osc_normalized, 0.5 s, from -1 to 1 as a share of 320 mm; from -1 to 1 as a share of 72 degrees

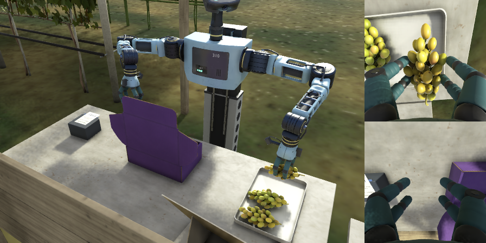R 394 -294 199, 15 0 -99, 0 100 0, 49, tips 19 -33 131, 19 33 131, -19 33 131, -19 -33 131. L 408 468 88, -1 0 -100, -99 11 1, 60, tips 19 42 131, 19 -33 131, -19 -31 131, -19 33 131. Base. Camera 1341 543 856, -73 -42 -53, -49 87 -1

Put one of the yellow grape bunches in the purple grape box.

[0.000, -0.001, 0.000, 0.000, 0.000, 0.000, 0.11, 0.000, 0.000, 0.000, 0.000, 0.000, 0.000, 0.000, 0.000, 0.000, 0.000, 0.000, 0.000, 0.109, -0.338, 0.163, -0.035, 0.061, -0.306, 0.19, 0.000, 0.000, 0.000, 0.000, 0.000, 0.000, 0.000, 0.000, 0.000, 0.000, 0.000, 0.000, 0.000, 0.000, 0.000]
